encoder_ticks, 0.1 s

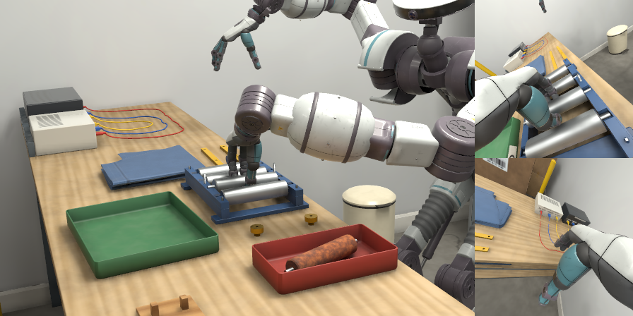R joints 98 135 -47 128 91 -69 51, 362 -651 236, 0 0 -100, 71 -70 0, 119, tips 21 -14 152, 30 130 154, 6 130 155. L joints 115 19 -66 70 110 -82 -58, 813 -79 59, -3 -10 -99, 29 95 -11, 34, tips 21 -30 153, 34 -83 155, 8 -84 154. Torso joints 290. Base. Camera 1782 1117 575, -60 -75 -29, -77 63 -4
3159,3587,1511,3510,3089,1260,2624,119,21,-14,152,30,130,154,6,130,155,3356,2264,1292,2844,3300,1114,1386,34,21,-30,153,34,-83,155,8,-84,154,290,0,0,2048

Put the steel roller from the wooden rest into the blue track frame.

3158,3587,1512,3510,3088,1260,2624,119,21,-14,152,30,130,154,6,130,155,3352,2265,1292,2845,3298,1115,1385,19,24,-54,146,32,-71,151,8,-72,150,290,0,0,2048
